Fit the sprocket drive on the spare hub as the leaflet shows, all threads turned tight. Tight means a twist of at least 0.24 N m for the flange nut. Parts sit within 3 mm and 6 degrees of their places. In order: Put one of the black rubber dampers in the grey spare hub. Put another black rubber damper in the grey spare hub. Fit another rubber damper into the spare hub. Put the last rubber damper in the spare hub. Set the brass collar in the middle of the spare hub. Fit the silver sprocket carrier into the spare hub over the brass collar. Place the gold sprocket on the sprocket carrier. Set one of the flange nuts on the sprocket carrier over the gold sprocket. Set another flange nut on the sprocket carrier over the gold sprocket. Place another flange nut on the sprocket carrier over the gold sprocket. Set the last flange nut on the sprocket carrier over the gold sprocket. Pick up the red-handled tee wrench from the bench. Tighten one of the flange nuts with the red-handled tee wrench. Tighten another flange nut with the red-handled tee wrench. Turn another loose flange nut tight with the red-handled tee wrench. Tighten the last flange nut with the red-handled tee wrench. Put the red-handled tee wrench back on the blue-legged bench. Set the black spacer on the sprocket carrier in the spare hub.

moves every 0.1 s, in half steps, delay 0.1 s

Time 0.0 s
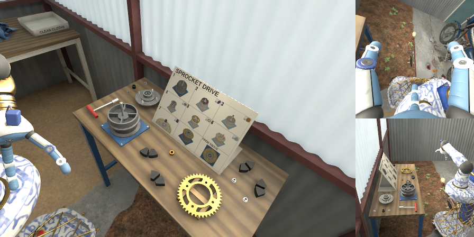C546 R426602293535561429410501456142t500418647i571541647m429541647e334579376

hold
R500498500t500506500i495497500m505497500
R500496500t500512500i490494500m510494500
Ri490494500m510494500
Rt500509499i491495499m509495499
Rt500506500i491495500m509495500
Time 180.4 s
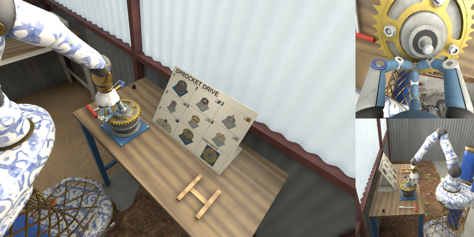C546 R437659399500600500554500416012t500486632i512507632m488507632e411538349

R500502500500546500500
R500500500500562500500
R500500500500568500500
R500500500500562500500
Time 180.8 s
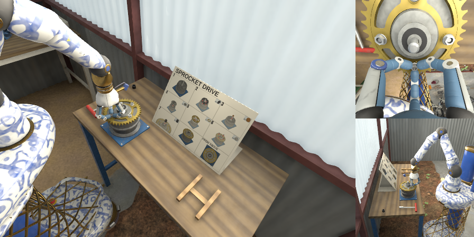C546 R437660399500600500516500401012t500486632i513507632m488507632e408536353

R502500500500546500500
R502500500500526500500i495498497m503498498
hold
hold
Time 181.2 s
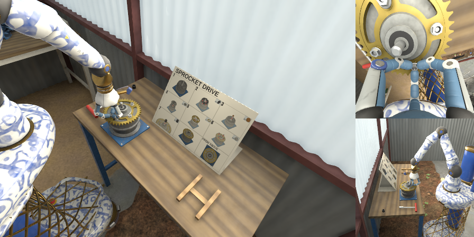C546 R437660399500600500494500400012t500486632i512507632m488507632e407535355

Rt500502499i497499498m503498499
Rt500501500i499499500m501499500
Rt500499500i501500500m500501500
Rt500498500i502501500m499501500
Rt500497500m498501500
Rt500497500i503502500m497501500
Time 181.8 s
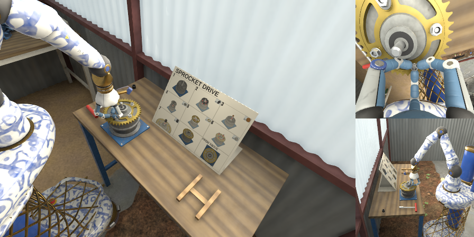C546 R438660399500600500494500400015t500484632i513507632m487507632e407535355

Rt500496500i503502500m497502500
Rm497502500
Ri502501501
Rt500499500
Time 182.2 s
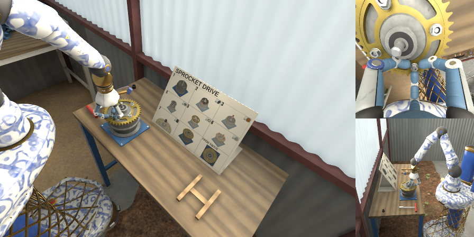C546 R438660399500600500494500400023t500480632i517509633m483509632e407535355

hold
Ri501501500
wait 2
R498482502t500495500i505503500m495503500
R495464503500496498500t500489500i509505500m490506500
R483456507503476492500t500486504i514508506m486508506
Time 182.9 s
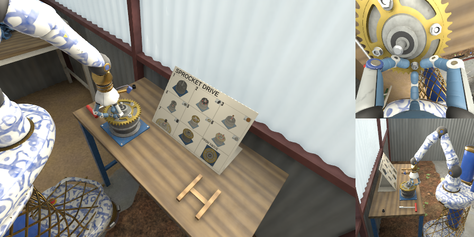C546 R437656399501600500496500400032t500476632i521512632m480512632e404533354

R469462517506452485500t500485509i516509512m484509512
R456484526505428481500t500482513i516509513m484509513
R446508532503416482500t500481510i516509509m484510509
R444520536497410493500t500483506i516509504m484509504
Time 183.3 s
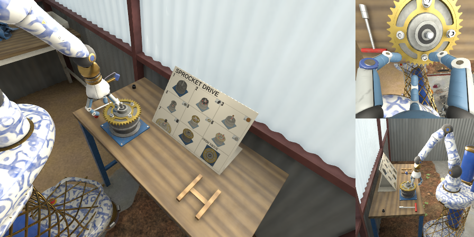C546 R429652404511599507542501409075t500455645i540523646m460523645e395528355

R442522536490408502500t500483501i516509501m484509501
R442522536487406506500t500481500i516510500m484509500
R442520538489406506500t500481500i515509500m485509500
R442520538491406505500t500487500
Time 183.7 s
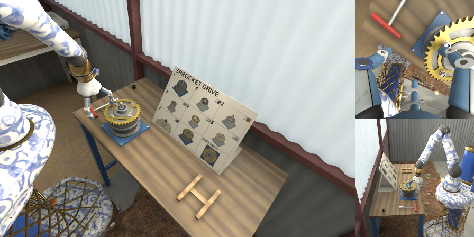C546 R416657412505600504590497457120t500432647i559534647m441534647e404533357

R442522536491406505500
R442522536493406505500
R442522538495406503500
R442522536498406502500
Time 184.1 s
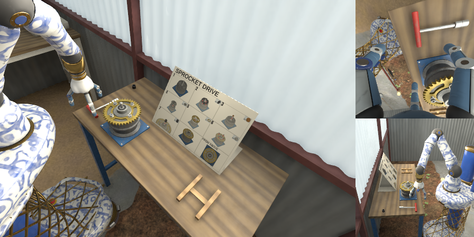C546 R404661420501600500597499525132t500426647i564537647m436537647e415541363

R444528534500412502500
R460544524500438502500
R478558513500466500500
R491554505500486500500
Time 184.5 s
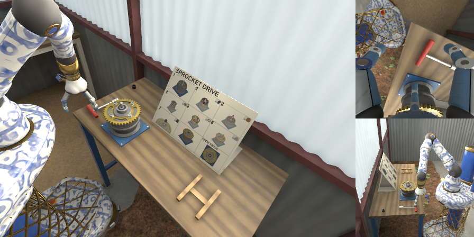C546 R395670425500600500574500567132t500426647i564537647m436537647e422549375

R498538500
R500520498
hold
hold
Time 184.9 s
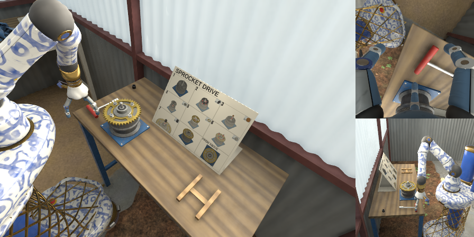C546 R395676425500600500573500568132t500426647i564537647m436537647e424553378

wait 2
Rt500498500i502501500m498501500
Rt500495500i505502500m495503500
Rt500493500i506503500m494503500
Ri505503500m495503500
hold
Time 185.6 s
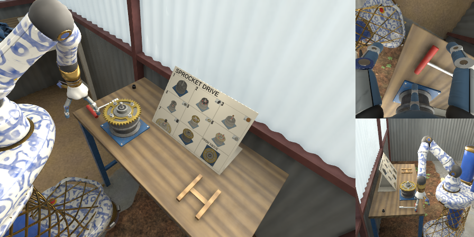C546 R395676425500600500573500568142t500418647i571541647m429541647e423553378

hold
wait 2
R500512500t500505500i495497500m505497500
R500524500500498500500
R502530502t500505500
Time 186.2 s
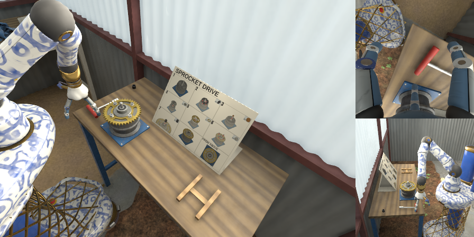C546 R395678425500600500573500568139t500422647i567539647m433539647e424555380

R502530502t500504500i497498499m503498499
R500526500t500501501i498499501m502499501
R500520498t500505501i492495502m508495502
R500512500t500500499i500500499m501500500
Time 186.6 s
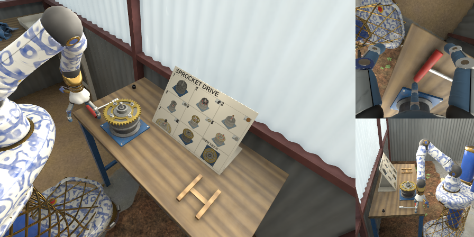C546 R395684425500600500573500569132t500425647i564537648m436537648e427559383

R500504500t500504501i493496501m507496501
Rt500499499i503502498m497502498
hold
hold
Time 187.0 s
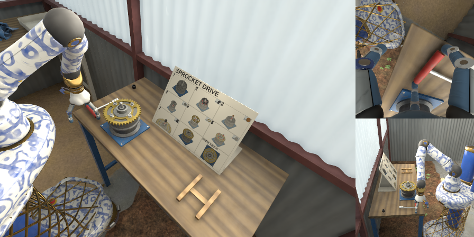C546 R395684425500600500573500569128t500427647i562536647m438536647e427559383

hold
hold
Ri491495502m509495502
Rm509495502
Ri491495502m509495502
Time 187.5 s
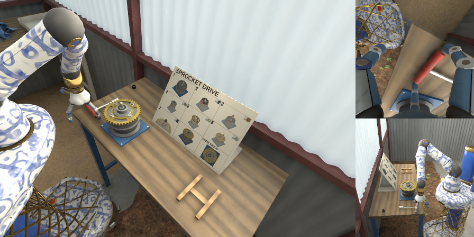C546 R395684425500600500573500569123t500426647i558534648m442534648e427559383

Ri491495501m509495501
Ri491495501m509495501
hold
Ri492498501m508498501
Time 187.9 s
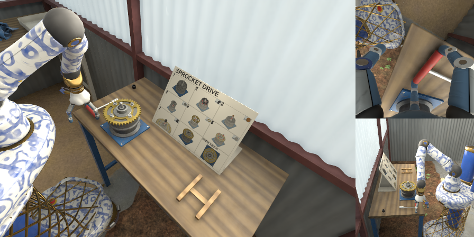C546 R395684425500600500573500569118t500426647i556530648m444530648e427559383

hold
hold
R502480502
R503460505502500498500
R509442509507500491500
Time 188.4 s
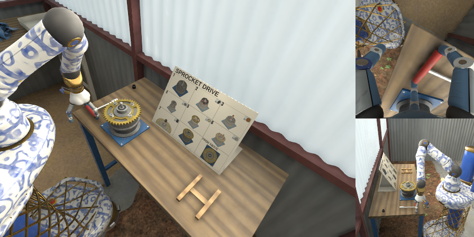C546 R395682425500600500573500569118t500426647i556530648m444530648e425556381

R516432515515500484500
R520434517522500477500
R521446519527500472500
R526456526527500470500
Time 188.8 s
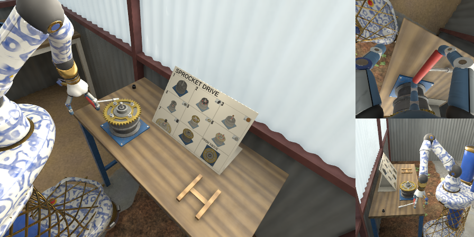C546 R399669429513598512572482568118t500426647i556530648m444530648e415543376

R523472524519500479500
R512486514
hold
hold
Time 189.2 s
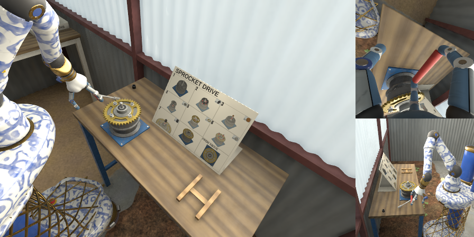C546 R403664433525594523569466565118t500426647i556530648m444530648e412540375

hold
Ri483492499m517492499
Ri480491499m520491499
hold
Ri481497500m519497500
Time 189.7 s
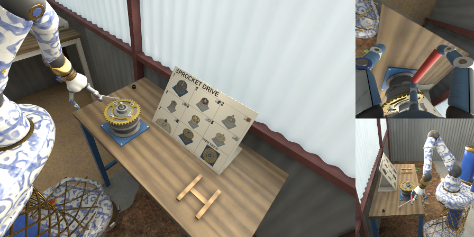C546 R403664433525594523568466565114t500426647i555525647m445525647e412540375

Ri481499500m519499500
R500500500
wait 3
R500482500
R500462500
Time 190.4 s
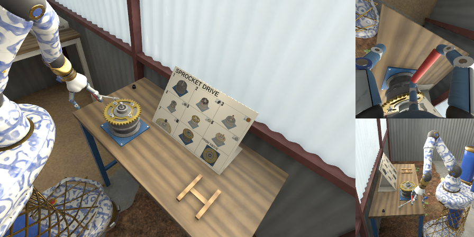C546 R403664433525594523568466565114t500426647i555525647m445525647e411539374

R505442497500500502500
R513430492497502506500
R535416483496504512500e457470408
R553406474500506516500e493498377
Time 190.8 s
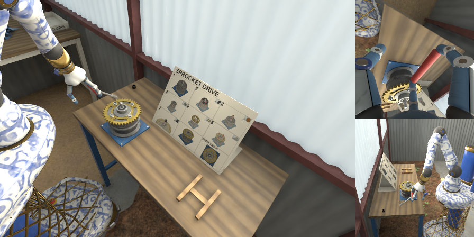C546 R405651432523595521570469565114t500426647i555525647m445525647e400530362

R564400463506508511500e497512360
R565402461512508502500e492520371
R556418468499508506500e511528415
R548434475483508518500
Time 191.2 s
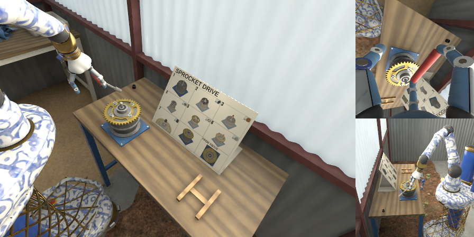C546 R417631424518596524575471560114t500426647i555525647m445525647e400534336

R539450484474506526500
R532454487471504530500
R528458486471502532500
R530462486471502532500
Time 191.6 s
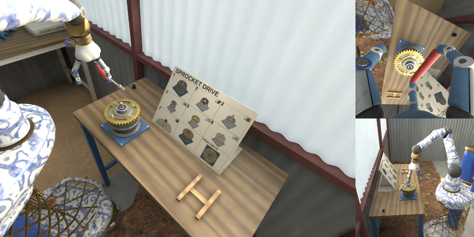C546 R424620420499600506580497560114t500426647i555526647m445525647e409539341

R530462488471502532500
R530462488469504532500
R530474486471504530500
R530488486476502525500
